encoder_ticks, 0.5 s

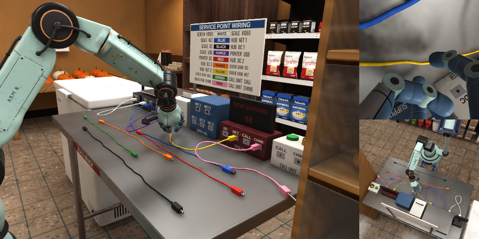R joints 4 13 97 46 42 -85, 591 80 817, 38 45 -81, 53 62 59, 32, tips 0 28 103, 19 11 146, -19 11 147. Torso joints 30. Base. Camera 31 -738 1153, 57 77 -28, 81 -59 1
2093,2201,3152,2573,2527,1084,32,0,28,103,19,11,146,-19,11,147,30,0,0,2048

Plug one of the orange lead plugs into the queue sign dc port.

2092,2204,3158,2580,2517,1079,23,0,29,102,10,6,147,-10,6,148,30,0,0,2048
